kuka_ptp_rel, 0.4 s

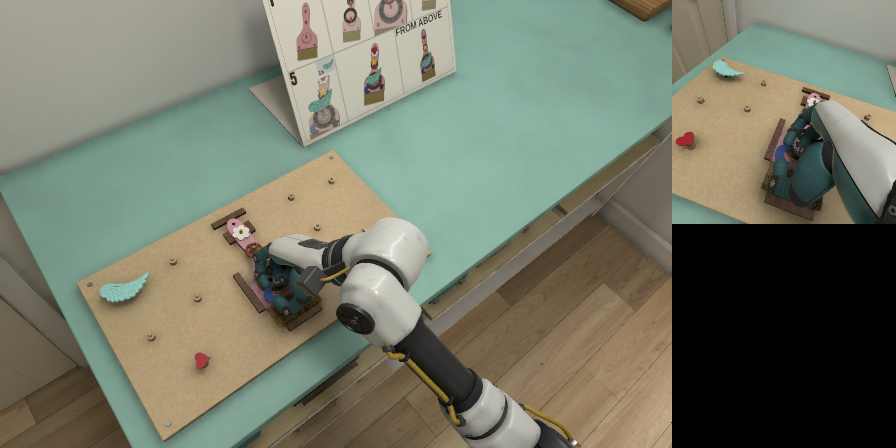R joints 22 24 107 34 -78 30, 560 -278 27, 9 44 -89, 98 -21 0, 11, tips 18 28 107, 17 64 109, 6 45 63, -10 42 56, -22 41 51. Torso joints 272. Base. Camera 343 -71 670, 29 -48 -83, -76 -64 10

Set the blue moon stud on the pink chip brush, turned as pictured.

PTP_REL {A1 0.09, A2 0.17, A3 -1.57, A4 1.66, A5 0.83, A6 -2.44}
GRIP(0.0)
